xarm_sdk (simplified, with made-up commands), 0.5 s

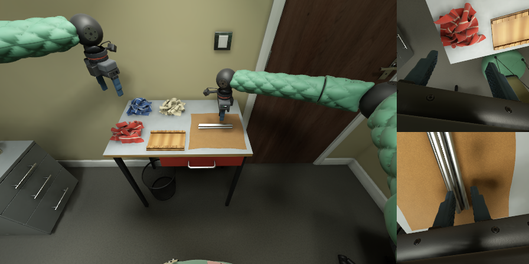R 787 -118 863, 0 0 -100, 100 1 0, 25. L 719 349 1061, 0 1 -100, -46 -89 0, 78. Base. Head 0 46. Camera 144 2 1418, 69 0 -72, 0 -100 0
right.set_servo_cartesian([786.7, -118.0, 862.7, 179.9, -0.1, 90.7])
right.set_gripper_position(195)
left.set_servo_cartesian([719.1, 349.3, 1060.7, -179.8, 0.4, -27.6])
left.set_gripper_position(603)
base.move(0.0, 0.0, 0.0)
head.move(0.0, 45.9)

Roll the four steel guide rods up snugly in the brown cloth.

right.set_servo_cartesian([799.4, -130.2, 866.6, 179.9, 0.0, 90.7])
right.set_gripper_position(218)
left.set_servo_cartesian([751.0, 254.6, 1013.7, -180.2, 0.0, -44.1])
left.set_gripper_position(456)
base.move(0.0, -0.1, 0.0)
